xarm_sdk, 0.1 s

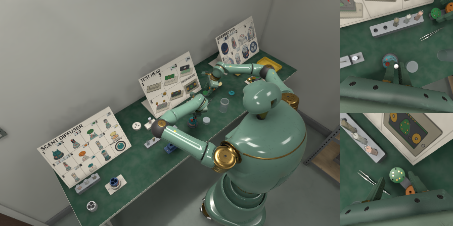R 589 -190 892, 17 29 -94, 85 -53 0, 64. L 457 47 956, 30 -18 -94, -51 -86 0, 13. Base. Camera -147 659 2090, 50 -34 -79, -62 -78 -6
right.set_servo_cartesian([589.3, -189.9, 892.1, -179.7, -19.9, 58.2])
right.set_gripper_position(494)
left.set_servo_cartesian([456.8, 46.9, 955.5, 179.8, -20.3, -30.8])
left.set_gripper_position(99)
base.move(0.0, 0.0, 0.0)

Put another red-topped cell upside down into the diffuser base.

left.set_servo_cartesian([458.8, 49.6, 955.0, 179.8, -20.3, -30.8])
left.set_gripper_position(50)
base.move(0.0, 0.1, 0.0)
